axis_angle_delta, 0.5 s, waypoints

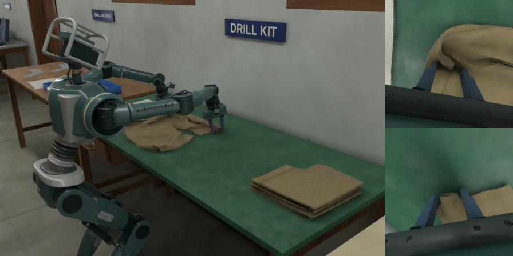R 648 -188 822, 20 0 -98, -94 27 -19, 46. L 598 184 826, 25 0 -97, -1 -100 -1, 45. Base. Camera -539 -1602 1519, 55 76 -35, 80 -60 -4

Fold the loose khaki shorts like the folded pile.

right position: 0.0 0.1 0.1; rotation: -0.34 -0.33 0.88 0.2; gripper: 3.8
left position: 0.0 0.0 0.0; rotation: -0.36 0.86 0.36 0.3; gripper: 3.8
base: 0.0 0.0 0.0
